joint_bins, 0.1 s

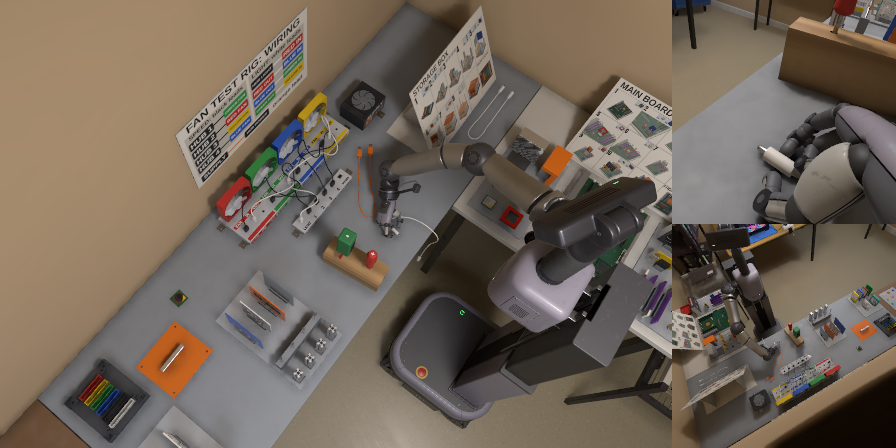R joints 79 19 48 53 -14 -70 -79, 425 -49 801, -59 0 -81, -1 100 1, 9, tips 15 24 91, 15 55 92, 5 36 62, -8 34 55. Torso joints 826. Base. Camera 265 605 2443, 18 -32 -93, -80 -60 5

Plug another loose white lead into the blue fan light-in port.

129 129 128 130 128 131 130 28 128 128 128 128 128 128 128 128 128 128 128 128 128 128 128 128
